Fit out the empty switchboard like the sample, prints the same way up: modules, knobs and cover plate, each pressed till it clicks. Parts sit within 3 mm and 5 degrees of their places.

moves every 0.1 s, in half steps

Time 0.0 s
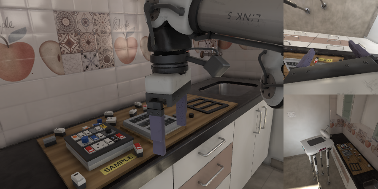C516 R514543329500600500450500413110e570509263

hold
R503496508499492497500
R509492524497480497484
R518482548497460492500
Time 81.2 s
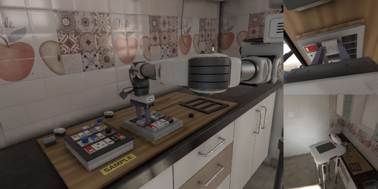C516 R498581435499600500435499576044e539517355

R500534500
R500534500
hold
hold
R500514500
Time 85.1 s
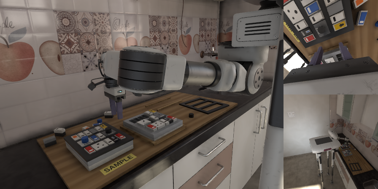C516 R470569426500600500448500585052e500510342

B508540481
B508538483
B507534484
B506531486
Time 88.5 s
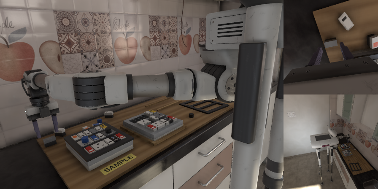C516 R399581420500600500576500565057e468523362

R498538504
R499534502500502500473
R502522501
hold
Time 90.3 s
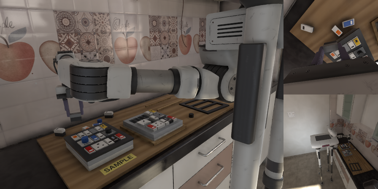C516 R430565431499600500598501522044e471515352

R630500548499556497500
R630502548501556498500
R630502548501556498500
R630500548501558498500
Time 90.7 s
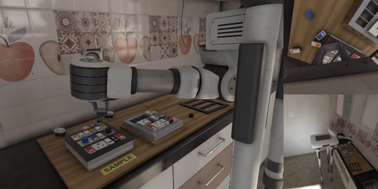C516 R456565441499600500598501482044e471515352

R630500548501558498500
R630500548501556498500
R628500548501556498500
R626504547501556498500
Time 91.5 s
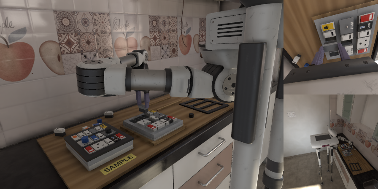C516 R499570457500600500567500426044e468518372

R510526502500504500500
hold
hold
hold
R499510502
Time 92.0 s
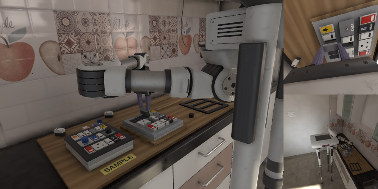C516 R500574457500600500565500424044e467519373

R499520502
R502526501
R502524501
R500524500
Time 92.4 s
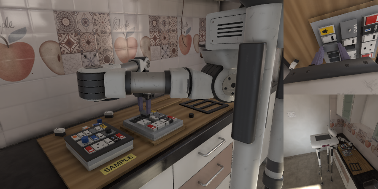C516 R500579457500600500565500424044e467521374

R500524500
R500526500
R500526500
R500530500
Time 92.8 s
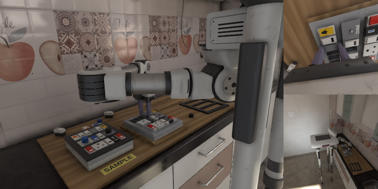C516 R500582457500600500565500424044e467523374

R500532500
R500530500
hold
hold
R500516500
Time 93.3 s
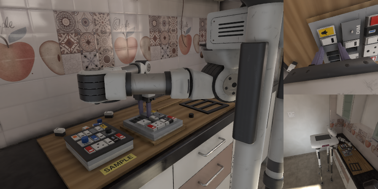C516 R500582457499600500565501424044e467523374

R500504500498500499510
R500500500499500497508
hold
hold
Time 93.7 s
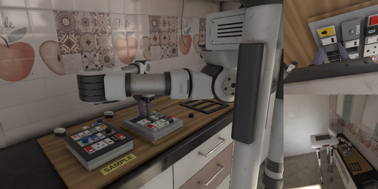C516 R500582457500600500565500424048e467523374

R500500500500500500500
hold
R500498500
R500482500
R495464502500498500505
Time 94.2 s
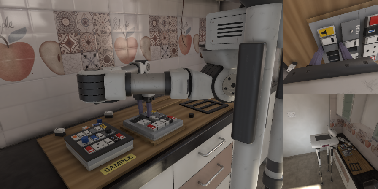C516 R500581457500600500565500424052e467523374

R477444512500490500500
R453436525500480500500
R421452543500468500500
R397478556500460500500
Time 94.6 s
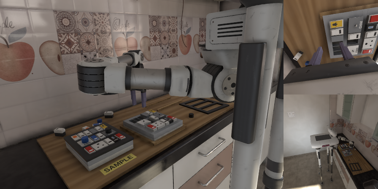C516 R491570462500600500575500434057e468517375

R385496564500456500500
R382502565499454502500
R382504565499452502500
R385508564499454502500
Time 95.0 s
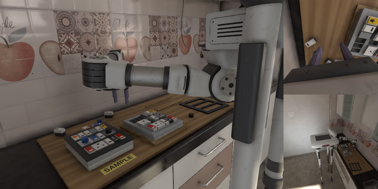C516 R471569474501600500590499457057e468516386

R397526556499460502500
R415544547501466503500
R449550529501480503500
R479544512501492503500
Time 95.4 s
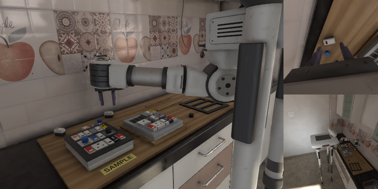C516 R451575485501600500599499483057e470520397

R497530503
hold
hold
hold
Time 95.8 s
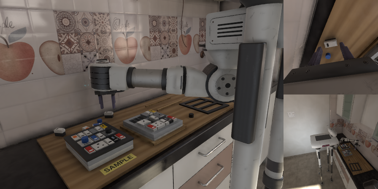C516 R450579485500600500599500484057e470521397

hold
hold
hold
R502500501
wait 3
R500516500
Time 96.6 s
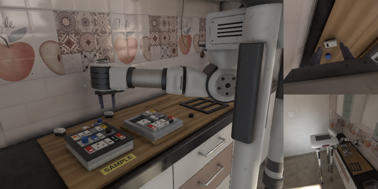C516 R450579485500600500599500484057e470521397

R500530500500502500500
R500538500
R500534500500502500473
R500522500e499518502
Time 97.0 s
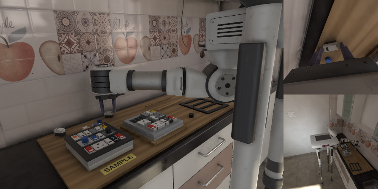C516 R450585485500600500598500483057e469524397

hold
hold
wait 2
R500496500
R500480500
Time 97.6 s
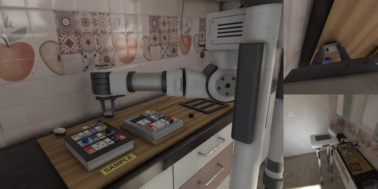C516 R450586485500600500598500483044e469526397

R500458500
R501424498500496500500
R505400494500486500500
R523412478500456500500
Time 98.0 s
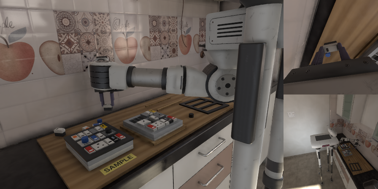C516 R451573485500600500599500486044e470519397

R544444461500424500500
R556476451500406500500
R556492451500402500500
R556500451498402499500
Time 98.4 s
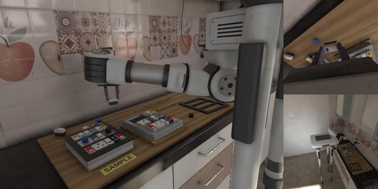C516 R459565477499600501593500536044e469513386

R556502451498402499500
R557500452500402500500
R556498449500400500500e503484451
R556498451500400500500
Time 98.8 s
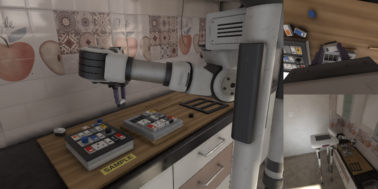C516 R472565466499600500541500591044e469509376

R556500451500402500500
R556500451500402500500
R556502451501402498500
R554512454499406497500
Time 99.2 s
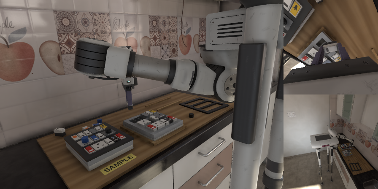C516 R484566456499600501473499596044e471503366

R548526458498416499500
R533538471498444499500
R516540485500472500500
R506528496500490500500
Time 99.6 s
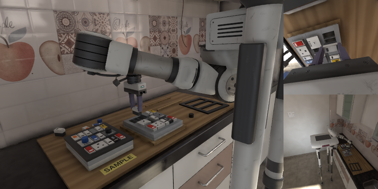C516 R491571449500600500437500577044e472501362

hold
R500500500500500500500
hold
hold
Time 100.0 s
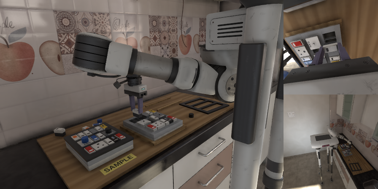C516 R491574449500600500435500576044e472501362

R499500502
R500506500
R496514498e496512498
R497522497e495518497
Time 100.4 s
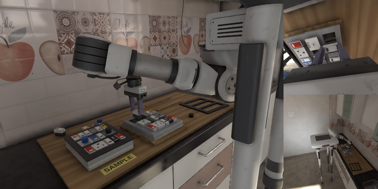C516 R491575449500600500435500576044e472502362

R496524498
R500526500
R500524500
R500524500
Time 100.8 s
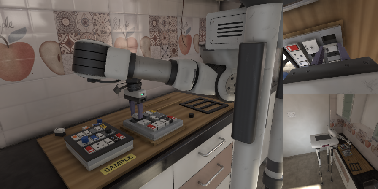C516 R490580449500600500435500576044e471505363

R500528500
R500530500
R500532500
R500534500
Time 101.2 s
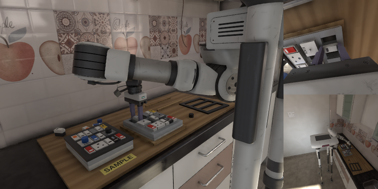C516 R490583449500600500435499576044e470506363

hold
hold
R500514500
R500502500498500499510
R500500500498500499508
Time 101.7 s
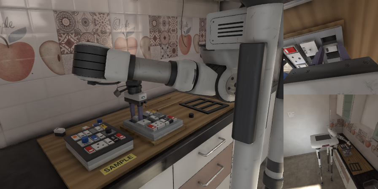C516 R490583449500600501435500576044e470506363

hold
hold
R500496500
R500482500
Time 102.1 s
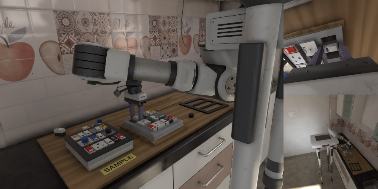C516 R490583449500600500435500576052e470506363

R496462500
R476442495500498500500
R448432489500494500500
R411448483500490500500
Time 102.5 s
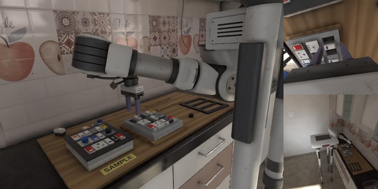C516 R486572448500600500433500575052e472501360

R382476479500488500500
R368496477500488500500e500520476
R366502476500488500500
R368504477500488500500
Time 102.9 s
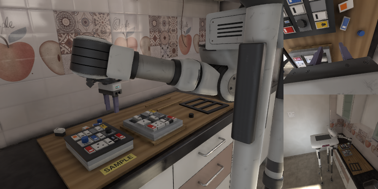C516 R460569444501600500427500569052e473504355

R368506475499486502500
R382522479499488502500
R403542482499490502500
R441550490
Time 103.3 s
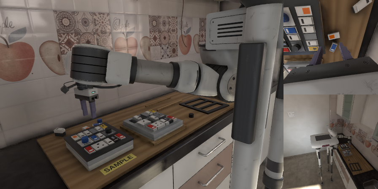C516 R438571439501600500422501563052e471508357

R475546497
R496528500
hold
hold
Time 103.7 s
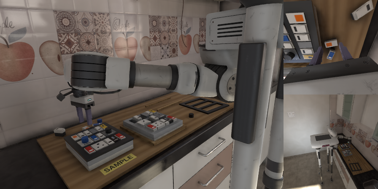C516 R433579439500600500421500562052e470511357

hold
R499516502
R498532504500502500500
R501542503
